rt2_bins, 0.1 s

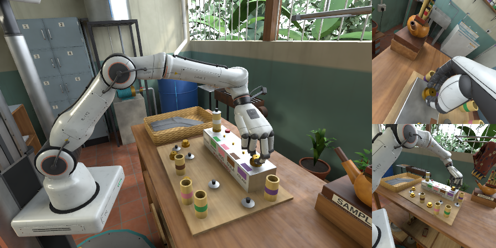R 748 56 137, 1 0 -100, 26 -97 0, 22, tips 21 42 177, 35 84 178, 9 86 178, -14 61 80, -31 60 72. Base. Camera 518 -566 568, -3 91 -42, 100 0 -7

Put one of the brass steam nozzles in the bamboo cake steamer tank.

0 128 128 128 128 128 106 242 128 128 128 128 128 128 128 128 128 128 128 128 128 128 128 128 128 128
